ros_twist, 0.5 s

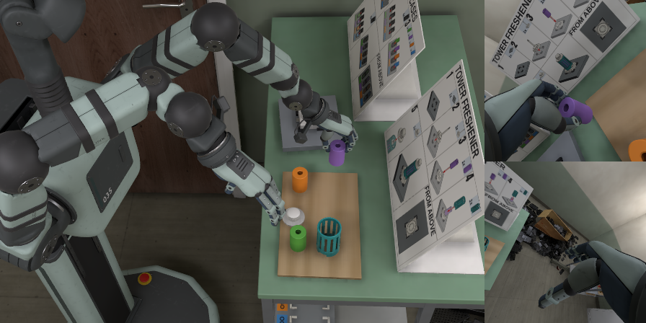R 472 -59 1288, 0 0 -100, 99 -15 0, 81, tips 13 -10 103, 18 89 104, 3 90 105, -11 90 102. L 516 352 975, 0 0 -100, -93 -37 0, 30, tips 13 -18 104, 18 -60 105, 3 -60 105, -11 -55 102. Base. Camera 733 -627 2165, -28 57 -78, 93 36 -7

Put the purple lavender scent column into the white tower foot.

right_twist: {linear: {x: 0.000, y: 0.001, z: 0.000}, angular: {x: 0.00, y: 0.00, z: 0.00}}
right_gripper: {position: 0.081}
right_thumb: {thumb_x: 0.000, thumb_y: 0.000, thumb_z: 0.000}
right_index: {index_x: 0.000, index_y: 0.000, index_z: 0.000}
right_middle: {middle_x: 0.000, middle_y: 0.000, middle_z: 0.000}
right_ring: {ring_x: 0.000, ring_y: 0.000, ring_z: 0.000}
left_twist: {linear: {x: -0.127, y: 0.167, z: 0.126}, angular: {x: 0.01, y: 0.00, z: 0.52}}
left_gripper: {position: 0.015}
left_thumb: {thumb_x: 0.000, thumb_y: -0.006, thumb_z: -0.002}
left_index: {index_x: 0.000, index_y: 0.002, index_z: 0.000}
left_middle: {middle_x: 0.000, middle_y: 0.000, middle_z: 0.000}
left_ring: {ring_x: 0.000, ring_y: 0.000, ring_z: 0.000}
cmd_vel: {linear: {x: 0.000, y: 0.000}, angular: {z: 0.000}}
